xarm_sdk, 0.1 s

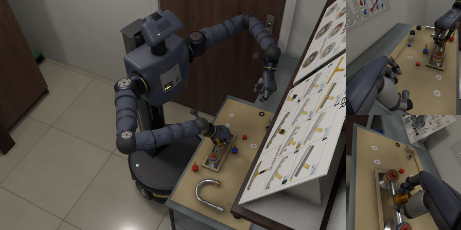R 481 -42 91, 1 0 -100, 32 95 0, 24, tips 16 27 125, 24 65 125, 6 67 126, -9 40 58, -21 39 53. L 456 252 140, -23 -44 -87, -88 47 0, 25, tips 16 -19 106, 16 -75 108, 6 -43 74, -10 -40 66, -21 -39 59. Base. Camera 1143 -833 1556, -49 40 -77, 69 72 -7
right.set_servo_cartesian([481.1, -42.1, 90.5, 179.9, 0.3, 161.5])
right.set_gripper_position(213)
right.move_thumb(15.6, 26.8, 124.7)
right.move_index(24.0, 65.1, 125.3)
right.move_middle(6.3, 66.5, 125.6)
right.move_ring(-9.4, 40.4, 58.5)
right.move_little(-20.9, 39.2, 53.4)
left.set_servo_cartesian([455.7, 252.2, 140.4, -179.8, -29.9, -118.2])
left.set_gripper_position(220)
left.move_thumb(16.0, -19.0, 106.5)
left.move_index(16.4, -74.6, 107.6)
left.move_middle(6.4, -43.2, 74.2)
left.move_ring(-9.7, -39.9, 66.2)
left.move_little(-21.2, -38.6, 59.3)
base.move(0.0, 0.0, 0.0)

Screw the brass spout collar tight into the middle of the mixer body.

right.set_servo_cartesian([482.6, -42.5, 90.3, 180.1, -0.2, 143.0])
right.set_gripper_position(81)
right.move_thumb(16.6, 41.8, 120.7)
right.move_index(22.6, 57.5, 123.3)
right.move_middle(5.7, 57.2, 122.4)
right.move_ring(-10.0, 41.0, 57.2)
right.move_little(-20.7, 39.7, 52.8)
left.set_servo_cartesian([456.5, 252.3, 140.0, -179.9, -29.9, -118.2])
left.set_gripper_position(224)
left.move_thumb(16.2, -18.8, 106.3)
left.move_index(16.2, -74.8, 107.6)
left.move_middle(6.4, -43.1, 73.6)
left.move_ring(-9.8, -40.0, 65.7)
left.move_little(-20.9, -38.6, 59.3)
